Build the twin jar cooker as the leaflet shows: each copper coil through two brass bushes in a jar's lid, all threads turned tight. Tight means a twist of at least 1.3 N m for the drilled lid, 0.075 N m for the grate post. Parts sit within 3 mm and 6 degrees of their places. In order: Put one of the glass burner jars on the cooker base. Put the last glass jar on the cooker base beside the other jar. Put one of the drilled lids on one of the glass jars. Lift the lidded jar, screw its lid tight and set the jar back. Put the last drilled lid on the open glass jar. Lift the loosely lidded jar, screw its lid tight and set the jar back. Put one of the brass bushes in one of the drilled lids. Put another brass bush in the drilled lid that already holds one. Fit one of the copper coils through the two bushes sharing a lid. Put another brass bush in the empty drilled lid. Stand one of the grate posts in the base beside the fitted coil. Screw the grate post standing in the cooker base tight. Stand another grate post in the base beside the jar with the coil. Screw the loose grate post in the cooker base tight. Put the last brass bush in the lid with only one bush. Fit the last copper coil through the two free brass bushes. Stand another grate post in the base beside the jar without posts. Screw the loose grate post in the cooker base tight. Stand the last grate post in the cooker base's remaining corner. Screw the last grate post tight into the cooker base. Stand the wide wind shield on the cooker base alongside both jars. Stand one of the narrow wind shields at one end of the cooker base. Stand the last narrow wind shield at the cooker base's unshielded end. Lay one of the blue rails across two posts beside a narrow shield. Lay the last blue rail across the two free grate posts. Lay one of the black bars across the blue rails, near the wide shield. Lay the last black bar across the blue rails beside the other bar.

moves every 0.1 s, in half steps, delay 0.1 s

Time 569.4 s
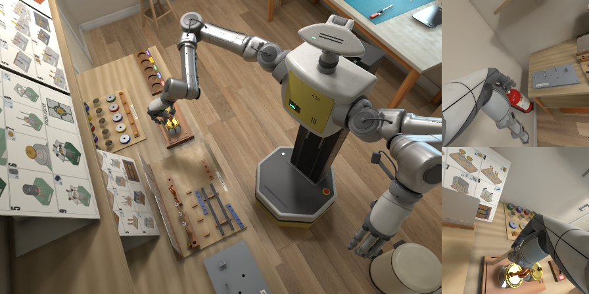C558 R408757445501600499402501518001t517538634i517562635m507549568r489546560e450700532 L575694301500600500559500581104t509510633i525388635m506387636r489387631e675660346

Rt500510497i502488496
Rt500508498i502490497
Rt500508498
Rt499506498i501494498m500499501
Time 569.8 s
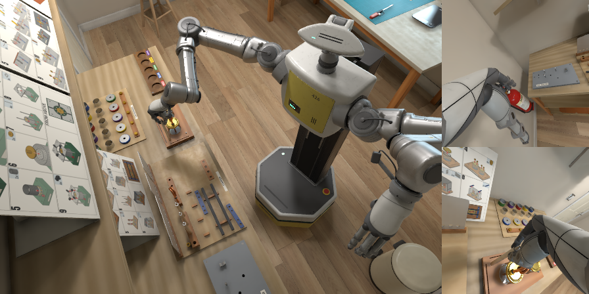C558 R408757445500600500404500527001t517538634i518562636m507549568r489547560e448702527 L575694302500600500559500581104t509510633i525388635m506387636r489387631e676660346

Rt497492502i500511503m499496515r500499501
Rt494471503i502530503m498511548r500498504
Rt494463501i505539500m498543561r500497507
Rt494463497i506533497m500561545r500498509
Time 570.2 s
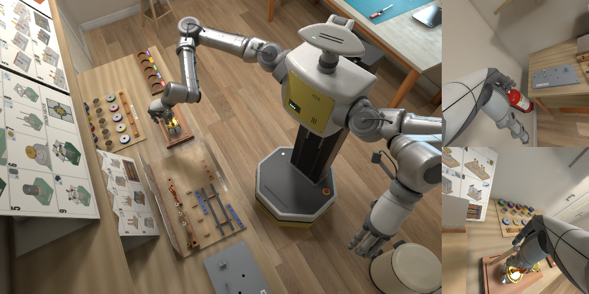C558 R408757445500600500404500527047t512512637i520591639m505560618r489544565e448702527 L575694302500600500559500581104t509510633i525388635m506387636r489387631e676660346

Ri506520496m502547517
Ri503510498m502523502
Rm501511500r500500501
Ri500499500m500499500
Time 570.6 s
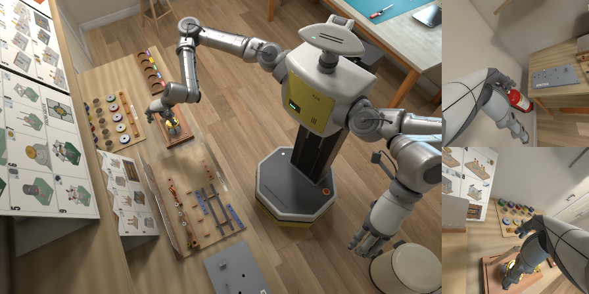C558 R408757445500600500404500527103t509491633i525612635m507609635r489544571e448702527 L575694301500600500559500581104t509510633i525388635m506387636r489387631e675660346

R501498502t500503500i500493500m500492500
R499498503500496500500t501506501i500491500m500488500
R499500503500494500500t501509501i500491500m500489500
R501500502500492500500t502510500i500491500m500490500
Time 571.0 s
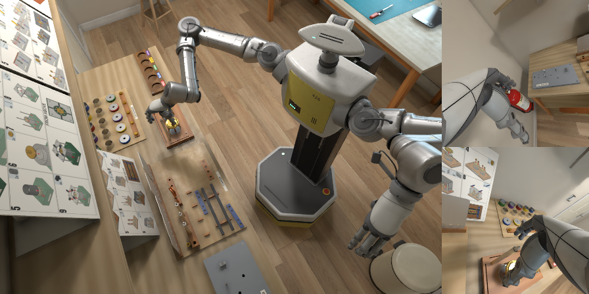C558 R408757445500600500403500525087t510497634i525602635m507598635r489543571e448702528 L575694301500600500559500581104t509510633i525388635m506387636r489387631e675660346

R503498501500492500500t502511500i500490500m500490500
R503496501500492500500t502510500i500489500m500490500
R501498502498492501500t502510500i500489500m500489500
R501498502498494501500t502510500i500490500m500489500
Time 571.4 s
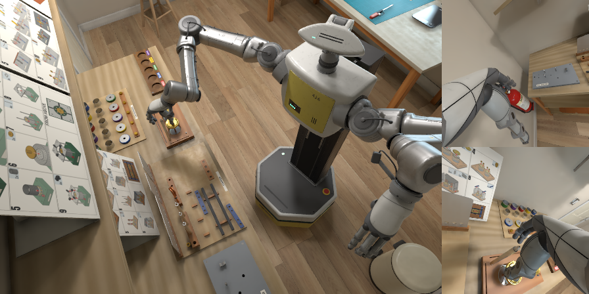C558 R408757445500600500402500519059t512510634i525588635m507584635r489543571e449701529 L575694302500600500559500581104t509510633i525388635m506387636r489387631e675660346

R501498502500494500500t502511500i500490500m500489500
R501498502500492500500t502510500i500490500m500490500
R501498502500492500500t502510500i500489500m500490500
R504498502500492500500t502510500i500489500m500495500
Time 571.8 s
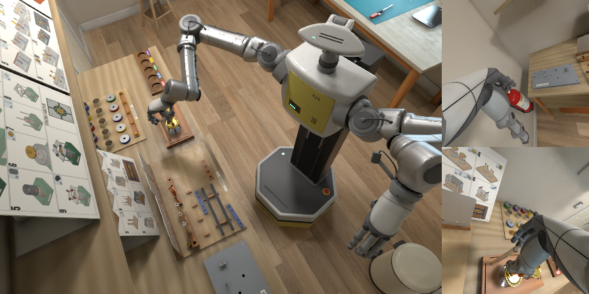C558 R408757445500600500401500515036t514522634i525576635m507572635r489543571e449701530 L575694302500600500559500581104t509510633i525388635m506387636r489387631e675660346

R503498501500492500500t502510500i500495500m500496500
R501498502500494500500t501508500i500496500
R501498502500494500500t500501499m500497499
R501500502500492500500t500498500i501500500m500499500
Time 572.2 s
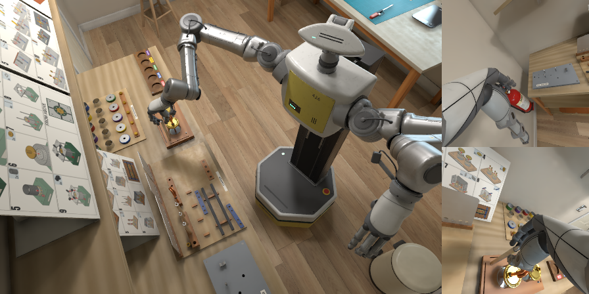C558 R408757445500600501400500509017t516533634i525567636m507566635r489543571e450700531 L575694302500600500559500581104t509510633i525388635m506387636r489387631e675660346

R501500502498492501500t500501501i500499500m500501500
R501498502498492501500t500502500i500498500m500499500
R503496501499464498500t500500501i500499500m500501500
R501498502499426498500t500501500
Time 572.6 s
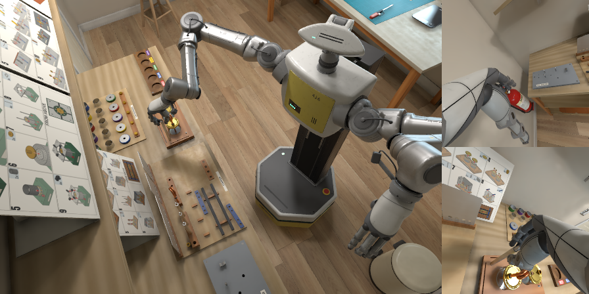C558 R408757445500600500400500497017t516533634i525566636m507566635r489543571e452699534 L575694301500600500559500581104t509510633i525388635m506387636r489387631e675660346

R502498503500402500500
R503498505498394501500t500502500
R502496503497396499500
R499496503497404499500
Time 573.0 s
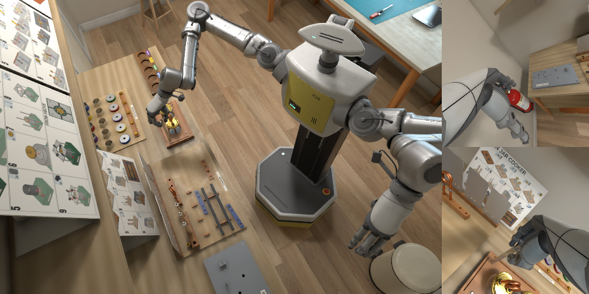C558 R408757446500600502426502432016t516534635i526566635m507567635r489543571e460693544 L575694302500600500559500581104t509510633i525388635m506387636r489387631e675660346

R498498501497408499500e502478496
R498498501497410499500
R500496500497410499500
R503496501499404498500
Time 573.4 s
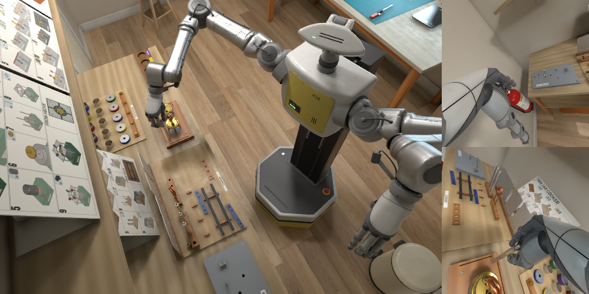C558 R408758446499600501481501402016t516534635i526566635m507567635r489543571e459691542 L575694301500600500559500581104t509510633i525388635m506387636r489387631e675660346

R503496498499396498500
R503496498499392498500
R503496498501394497500
R503496498501428497500
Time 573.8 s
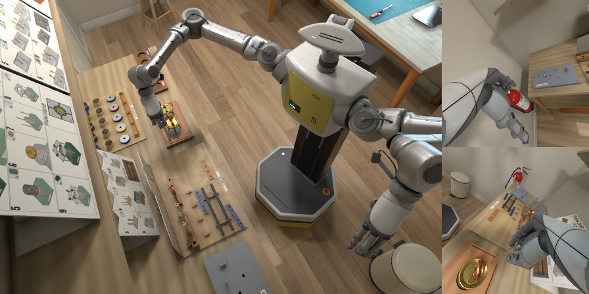C558 R408757446498600500552500414016t516534635i526566635m507567635r489543571e450699530 L575694302500600500559500581104t509510633i525388635m506387636r489387631e675660346

hold
R506498501502494499500
hold
Rt500502500i500498500m500499500
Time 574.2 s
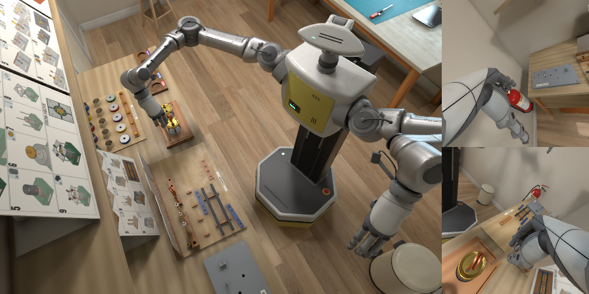C558 R408757446499600500563500422016t516534635i526566635m507567635r489543571e448700527 L575694302500600500559500581104t509510633i525388635m506387636r489387631e676660346

R501498502502502499500t501506500i500495500m500495500
R500498500502506499500i500495500
R503498501500508500500t501506500i500494500m500495500
R504498502498508501500t500501500i500494500m500495500
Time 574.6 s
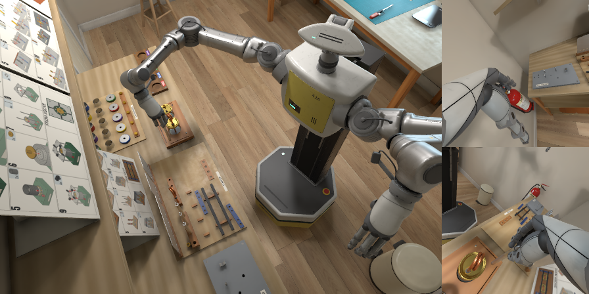C558 R408757445500600501561500421007t517539635i526562636m507563635r489543571e448700527 L575694301500600500559500581104t509510633i525388635m506387636r489387631e676660346

R504498502500506500500t501504498i499498499m500498499
R503498501500506500500t502515495i498495497m499495497r500500498
R502498499500508500500t503524491i498492496m499490495r500500497
R503498501500512500500t502523491i498491496m499490495r500500497
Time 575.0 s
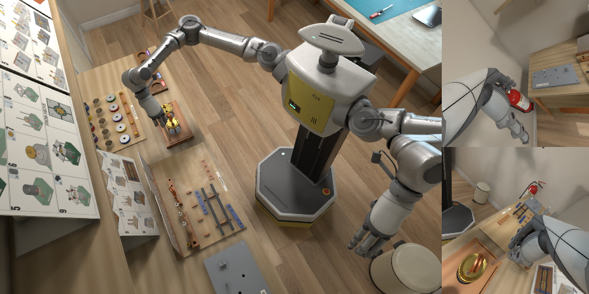C558 R408757446500600500556500417003t517541634i525559635m506561635r489544569e449700529 L575694302500600500559500581104t509510633i525388635m506387636r489387631e676660346

R503498501500546500500t502523491i498490496m500490495r500500497
R503498501500584500500t502525489i498489495m500489494r500500497
R503498501499602503500t502524490r500500497
R501498502499600503500t502524490i497490496r500501497
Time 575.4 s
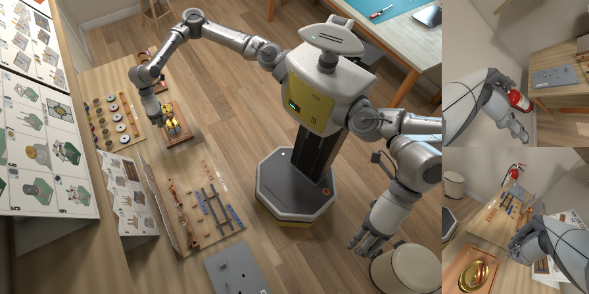C558 R408757446500600502511502401002t517542634i527558635m507561635r489544565e455694538 L575694302500600500559500581104t509510633i525388635m506387636r489387631e676660346

R501498502498594501500t502524490m499488494r500501497
R500498500498590501500t502524490r500501497
R502498499497588502500t502523490i497489496
R500498500497592502500t502523490r500501498
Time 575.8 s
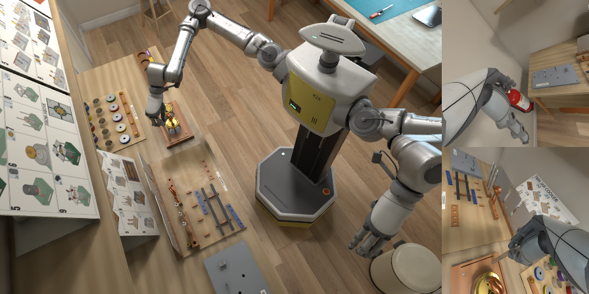C558 R408757446501600502456502410002t517542634i526559635m506561635r489545562e460691544 L576694301500600500559500581104t509510633i525388635m506387636r489387631e675660346

R500498500498596501500t502524490e490512492
R500498500501602502500t502523490r500502499
R498498501501610502500t502523490
R498498501501614502500t502524490
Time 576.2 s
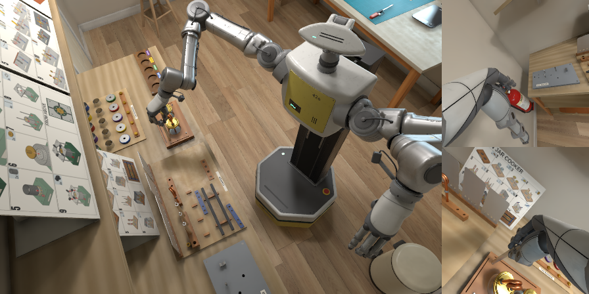C558 R409757445501600500405501469001t517542634i526558635m506561635r489547560e456695540 L575694301500600500559500581104t509510633i525388635m506387636r489387631e675660346

R497498502501614502500t503524490e443536415
R498496504501586502500t503524489i497491496
R498496504503544501500t503524489i498493497
R498496508t503525489i498495497
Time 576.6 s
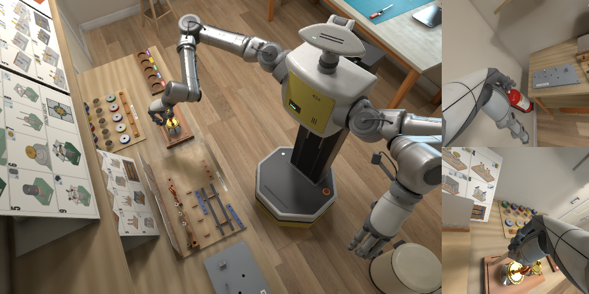C558 R409757445500600499403500525000t517542634i525555634m506562635r489547560e449700529 L575695301500600500559500581104t509510633i525388635m506387636r489387631e675660346

Rt502524490
R498496508502502499500t502524490i498495498m499486493
Rt502522491
R500496507502500499500t501511496i499497499m500493497
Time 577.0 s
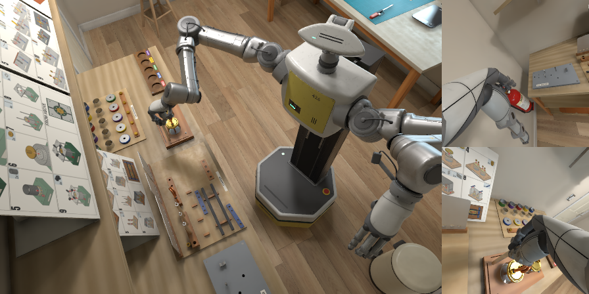C558 R408757444500600500404500527000t517543634i525556634m505563635r489547560e448701527 L575694301500600500559500581104t509510633i525388635m506387636r489387631e676660346

R500496507502496499500t500499500i500500499m501500500
R497498507500470500500i500501500m501501500
R499498506500434500500t500499500i500501500m501501500
R500498507501408497500i500502500m500501500
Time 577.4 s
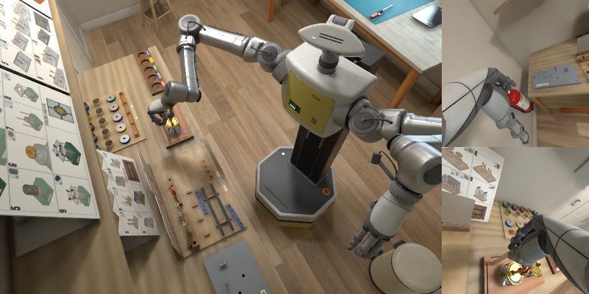C558 R408757445500600500400500506005t517540634i526557634m506564636r489547560e450699532 L575694301500600500559500581104t509510633i525388635m506387636r489387631e676660346

R501498509501400497500t500500499i500502500m500502500
R501498504499398498500t500497499i500504499m500505499
R499500503497398499500i500503499m500503500
R499498503497402499500m500501500
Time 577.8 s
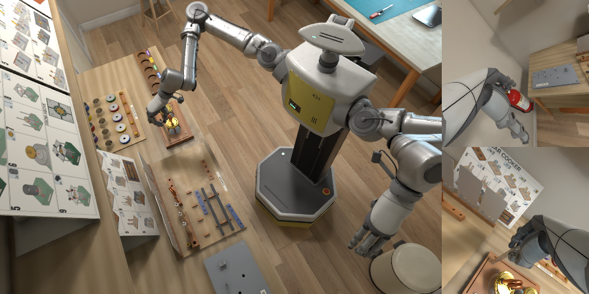C558 R408757445501600502421502439011t517538633i526562634m506568635r489547560e459693543 L575694302500600500559500581104t509510633i525388635m506387636r489387631e675660346

R499496503497406499500t500498501i500502501r500499503
R499496503497410499500t500498501i500502501m500499500r500499505
R499496503497412499500i500502501r500499506
R500496500497412499500t500499500i500502501r500499506
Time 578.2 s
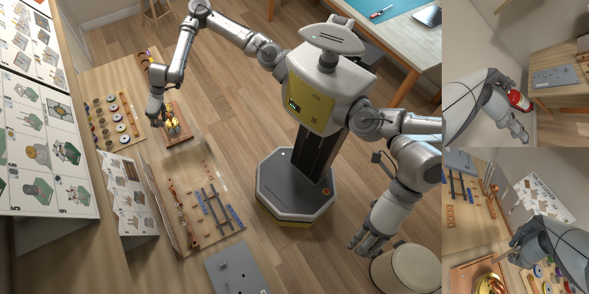C558 R408758446499600502473502404014t516535634i526565635m506567635r489546565e459691543 L575694302500600500559500581104t509510633i525388635m506387636r489387631e675660346

R503496498499406498500t500499500r500498505e462524454
R503496498499400498500r500498504
R502494496498398497500
R502496496498404497500
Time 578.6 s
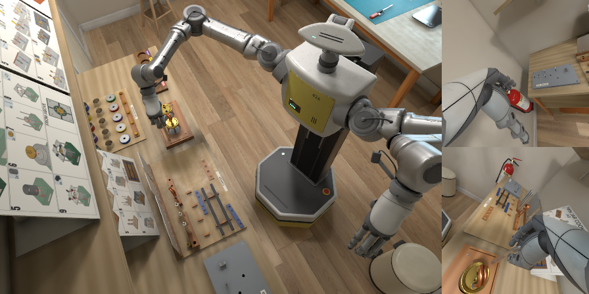C558 R408757446499600501539501408016t516535634i526566635m506567635r489543571e451697533 L575694302500600500559500581104t509510633i525388635m506387636r489387631e675660346

R503496498499436498500e465524441
hold
R506496501501494497500
hold
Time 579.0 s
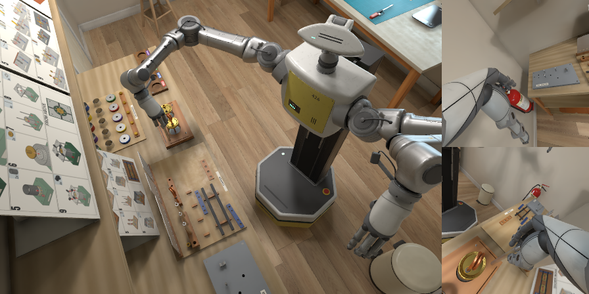C558 R408757445500600500563500422016t516535634i526566635m506567635r489543571e448700527 L575694302500600500559500581104t509510633i525388635m506387636r489387631e676660346

hold
hold
R502498499
R502498499
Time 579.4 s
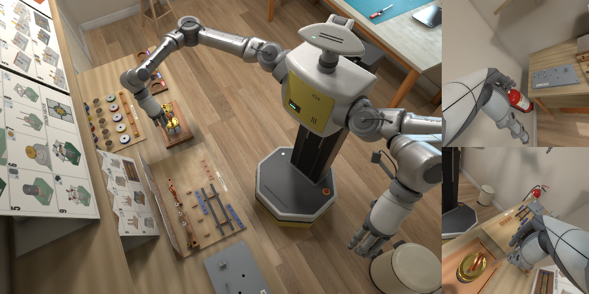C558 R408757445500600500563500422016t516535634i526566635m506567635r489543571e447700526 L575694302500600500559500581104t509510633i525388635m506387636r489387631e676660346

hold
hold
hold
R500498500501502502500t500501500i500498500m501498500
R500498500501506502500t501504500i500495500m501495500
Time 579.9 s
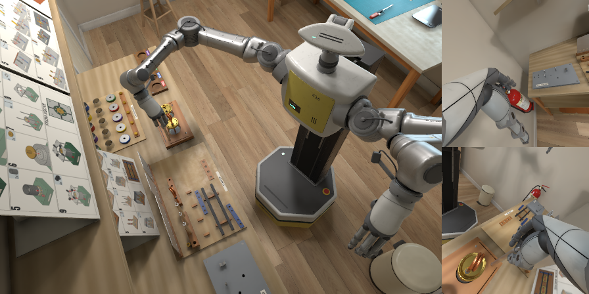C558 R408757445500600500563500422016t516535634i526566635m506567635r489543571e447700526 L575694302500600500559500581104t509510633i525388635m506387636r489387631e676660346

R501498502500508500500m500495500
R501498502498508501500t501504500i500495500m500495500
R503498501498508501500t500499500i500495500m500495500
R503498501500508500500i500494500m500495500
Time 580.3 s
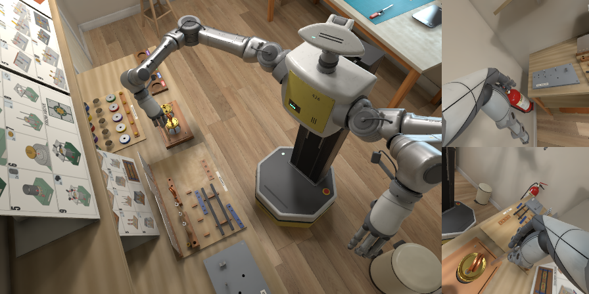C558 R407757445500600500559500419008t516537634i526561636m507562635r489543571e448699527 L575694302500600500559500581104t509510633i525388635m506387636r489387631e676660346

R503498501500506500500t501505499i499498499m500498499
R501498502500514500500t502517495i498495497m499495496r500500498
R501498502500550500500t503525491i497492496m499491495r500500497
R501498502500586500500t503526489i497489495m499490494r500500497
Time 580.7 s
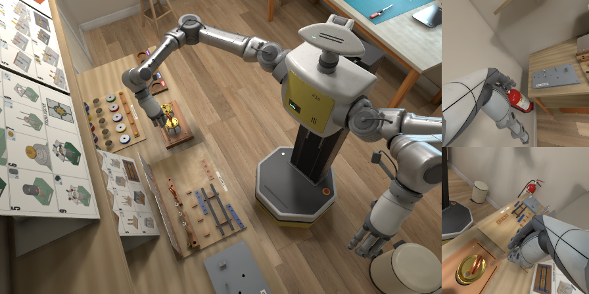C558 R407757445500600501551501414004t517539634i526559635m507558634r489543570e450698531 L575694301500600500559500581104t509510633i525388635m506387636r489387631e676660346

R504498502498602501500t501517494i498491497m500495498r500500497
R504498502499600503500t501518493i497490496m500494497r500500497
R503498501498594501500t502520492i497490496m500491496r500500497
R503498498498590501500t502522490i496489495m499489494r500501497
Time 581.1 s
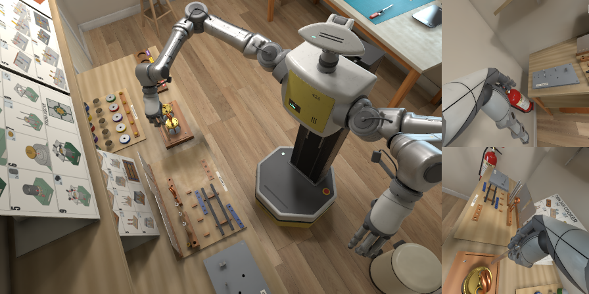C558 R408757446500600502484502401002t517541633i526558635m507560635r489544566e458691542 L576694302500600500559500581104t509510633i525388635m506387636r489387631e675660346

R502498499498588501500t502522491m499488494r500501497
R502498499498594501500t502522491i497491496r500501497
R500498500499598503500t502522491e488512489
R498498501499604503500t502522491i499494498m500485493r500501498
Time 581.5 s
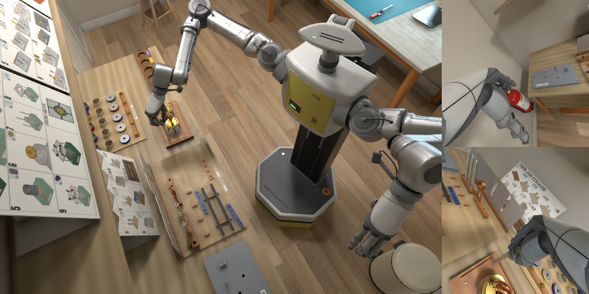C558 R408757445501600501435502424001t517541633i525555634m506562635r489545562e460691544 L575694302500600500559500581104t509510633i525388635m506387636r489387631e675660346

R497498502499610503500t502522491m499483492
R497498502498614501500t502522491i499496499r499502499
R497498502500614500500t502523491i499498499m498482491e444536413
R498498504503584501500t502523490
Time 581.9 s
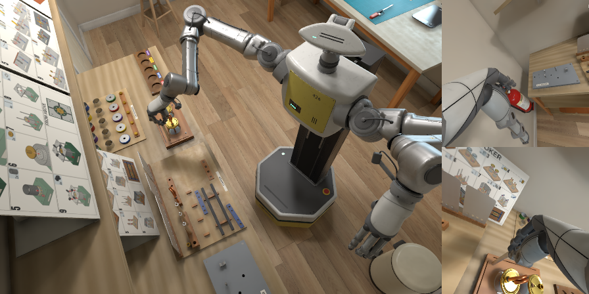C558 R408757445500600499400500500000t517542633i525551633m505561636r489547560e450698531 L575694301500600500559500581104t509510633i525388635m506387636r489387631e675660346

R498496504503540501500t502522491i498495498m502487494
Rt502519491i498494497
R498496508502502499500t501518492i498492497
R497498507t501518492m501494497
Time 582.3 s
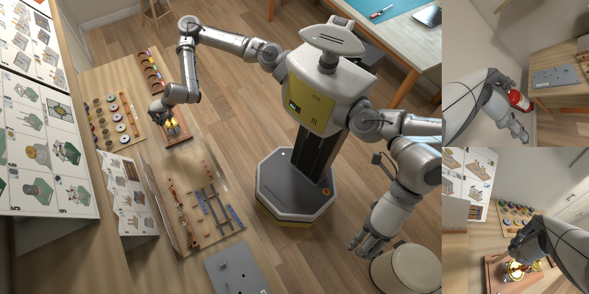C558 R408757445500600499404500527000t518547632i526554634m505553632r488547560e448700527 L575694301500600500559500581104t509510633i525388635m506387636r489387631e676660346

Rt501518492i497491496
Rt501518492m500493497
R492498506500498500500t501514494i497494497m500496498r501499501
R484498508500494500500t499502499i498502499m501504500r501497506
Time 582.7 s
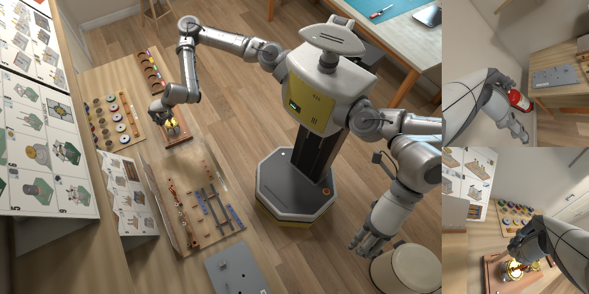C558 R408757445500600500404500528000t518547632i527554634m506553633r488547560e447700526 L576694301500600500559500581104t509510633i525388635m506387636r489387631e675660346

R484498508499466498500t498490502i500510501m501512502r500498507
R488498508499430498500t498487502i499512501m501513502r500500507
R496498508500406500500t498487502i499511501m501514503r500499506
R497498509500398500500t499495501i498508501m502513504
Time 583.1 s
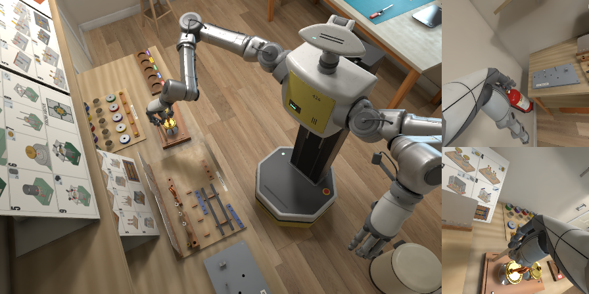C558 R407757445500600500400500496008t516537634i527564635m506559632r489545568e453697536 L575694301500600500559500581104t509510633i525388635m506387636r489387631e675660346

R496498505499398498500i498505501m502513504
R496500501497398499500i497502501m502513504
R497500495497400499500
R499500491497404499500i497498500m503514504
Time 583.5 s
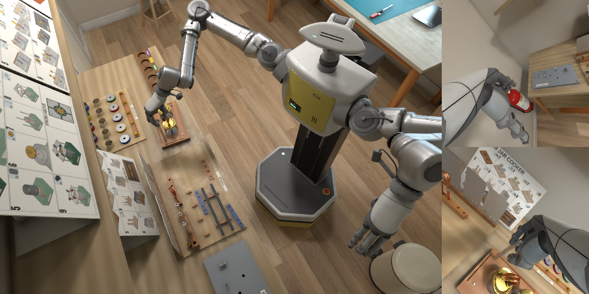C558 R406757447501600501421501439016t516534634i527572636m505562633r489543571e459692543 L575694302500600500559500581104t509510633i525388635m506387636r489387631e675661346

R502500489497408499500i497495499m503516505
R507498488500410500500i497493498m503516505e479500473
R512496489500408500500i498492498m504514505
R513496491499402498500i498490498m504514504
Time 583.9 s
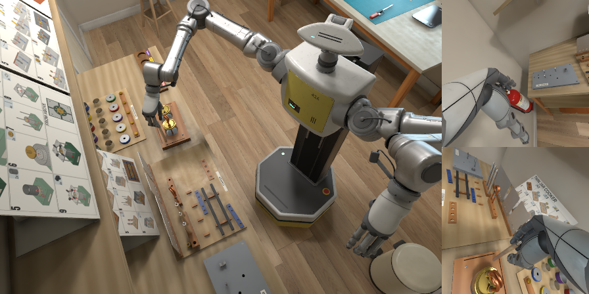C558 R404757447499600502481501402020t516534634i525573636m506568635r489543571e457691540 L575694302500600500559500581104t509510633i525388635m506387636r489387631e675660346

R509494496498400497500i500493499m502503501
R503494498498398497500i502500500m498492498
R501498497499406498500m497489498
R501498497499440498500m498491498
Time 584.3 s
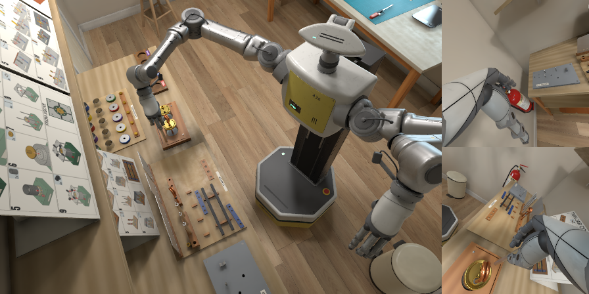C558 R406757446499600501540501408019t516534634i524564635m509576638r489543571e450697531 L576694302500600500559500581104t509510633i525388635m506387636r489387631e676660346

R503496498499476498500
Rm500499499
hold
hold
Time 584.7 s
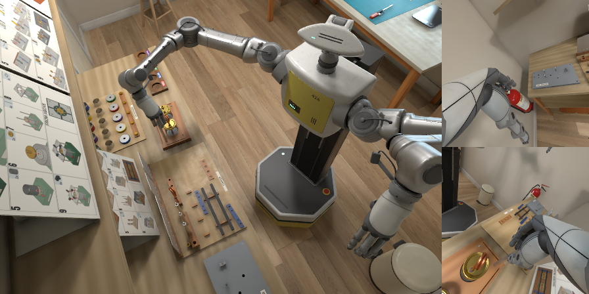C558 R406757446500600500563500422016t516534634i525566635m507567636r489543571e447700525 L575694302500600500559500581104t509510633i525388635m506387636r489387631e676660346

hold
R499500498
R500500500
hold
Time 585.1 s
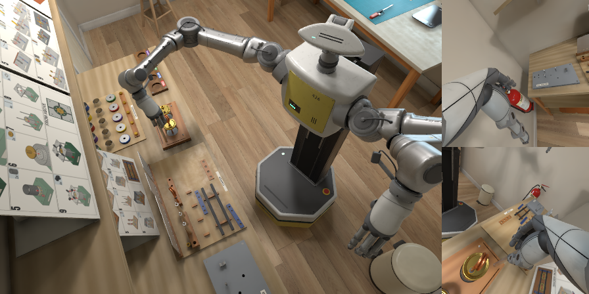C558 R406757445500600500563500422016t516534634i525566635m507567635r489543571e447700525 L575694302500600500559500581104t509510633i525388635m506387636r489387631e676660346

hold
hold
R500498500t500501500i500501501m500499500
R493498493500502500500t501504500i500498501m500496500
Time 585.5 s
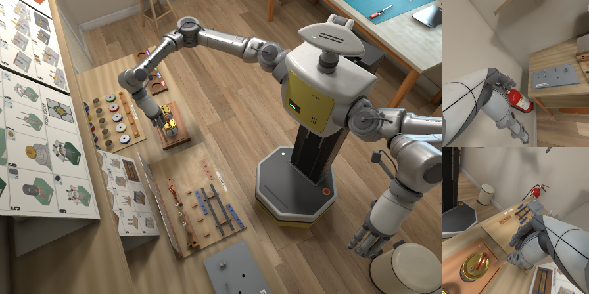C558 R406757446500600500563500422016t516535634i525567635m507567635r489543571e447700525 L575694302500600500559500581104t509510633i525388635m506387636r489387631e676660346

R487498487500506500500t501505500i500495500m500495500
R489498491500508500500t501505500i500493500m500499500
R496498498500508500500t501505500i500494500
R502498499500506500500t500501499i500499499m500499499
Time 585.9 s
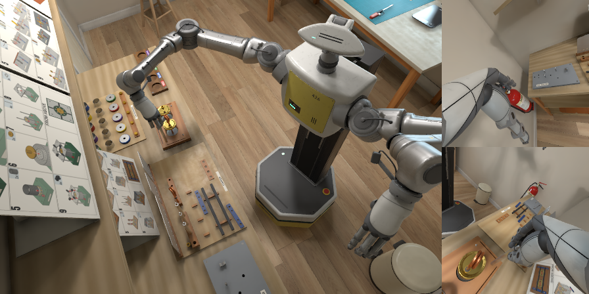C558 R403757444500600500559500419008t517539635i526562636m507564636r489543571e446701523 L575694301500600500559500581104t509510633i525388635m506387636r489387631e676660346

R503498501500506500500t501510496i499495497m500494498r500500499
R503498501499508503500t502520492i498490496m499489496r500500497
R501498502499514503500t503526489i497488495m499489495e504488509
R503498501500550500500t502518494i498491497m500495498r500500497
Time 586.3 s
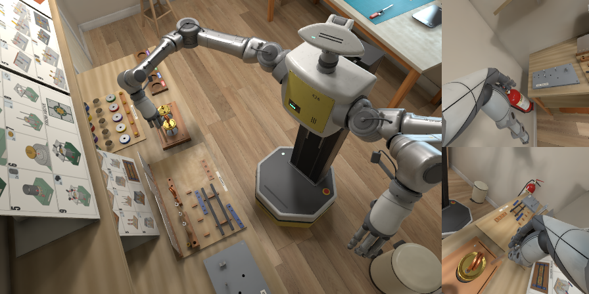C558 R403758444500600500554500416002t517541634i526561635m506558633r489543569e447700525 L575694302500600500559500581104t509510633i525388635m506387636r489387631e676660346

R503498501500588500500t501516494r500500497
R503498501498604501500t501518493i497489496m500499499r500500497
R503498501499602503500t502521492i497488496m499495498r500500497
R502498499498598501500t502522491i497490495m499493496r500501497
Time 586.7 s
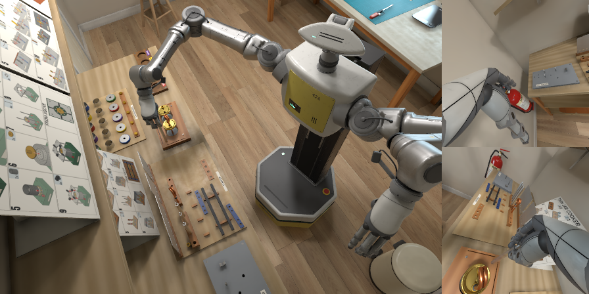C558 R404757444500600502491502400002t517542634i526560635m506560634r489543565e455693537 L576694302500600500559500581104t509510633i525388635m506387636r489387631e676660346

R499498498498592501500t501515494i498493497m500494497r500501497
R498498497497588502500t502518493i497493497m500493497r500501497
R499498498497592502500t502521492i497492497m500491496r500501498
R499498498498598501500t502524490i497491496m500490495
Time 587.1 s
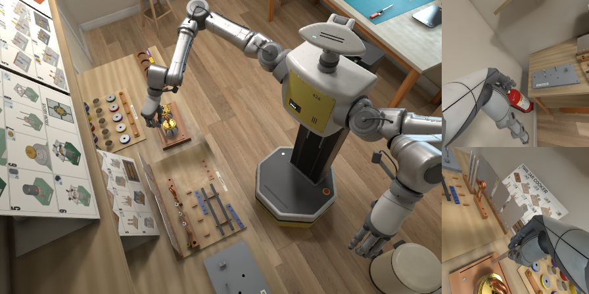C558 R404757444501600501433501425002t517541634i526558634m506561635r489545561e458691542 L575694302500600500559500581104t509510633i525388635m506387636r489387631e675660346

R497498499501606502500t502524490r500502499e472520466
R496498501501612502500t502524490i498493497m499488494
R495498503501616502500t502524490i498495498
R496498505501614502500t502523490i499497499m499486494
